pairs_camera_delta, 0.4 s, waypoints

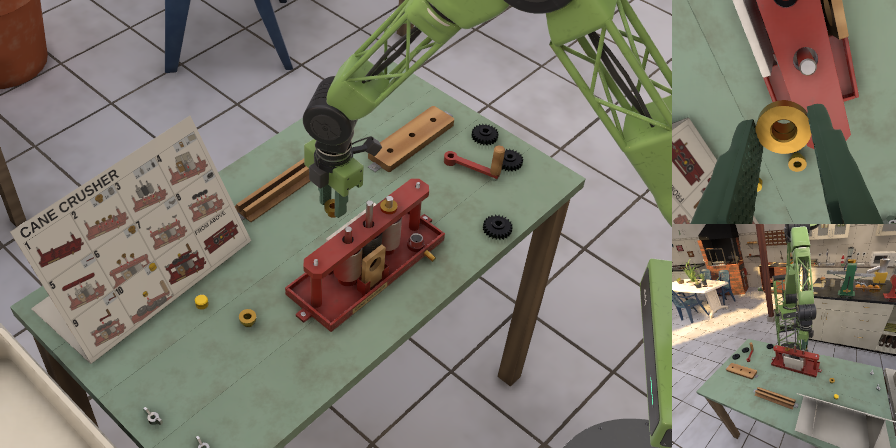R -6 -30 1754, -1 67 75, 66 57 -50, 32. Base. Camera 1499, 1 -67 -74

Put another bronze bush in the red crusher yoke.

position x=+67 y=-29 z=+17 rotation rx=+0.0 ry=-2.2 rz=-2.9 grip=-10 | base forward=+0 left=-1 turn_left=+0.0
